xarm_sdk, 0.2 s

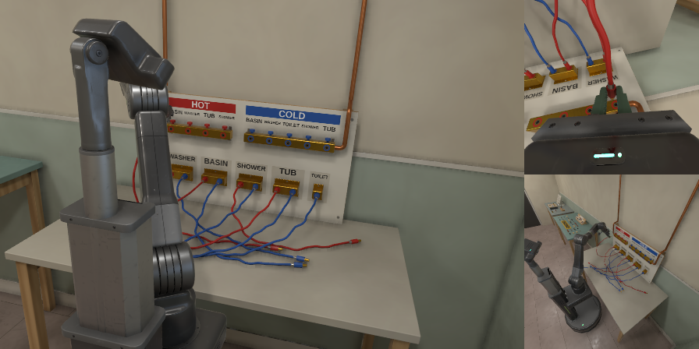R 683 325 1150, 51 10 -86, 4 99 14, 16. Base. Camera -701 -380 1531, 92 19 -34, 23 -97 6
arm.set_servo_cartesian([683.1, 324.5, 1150.5, 170.7, 29.9, 173.2])
arm.set_gripper_position(126)
base.move(0.0, 0.0, 0.0)

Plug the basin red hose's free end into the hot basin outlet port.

arm.set_servo_cartesian([708.1, 327.3, 1140.6, 170.1, 30.1, 174.9])
arm.set_gripper_position(0)
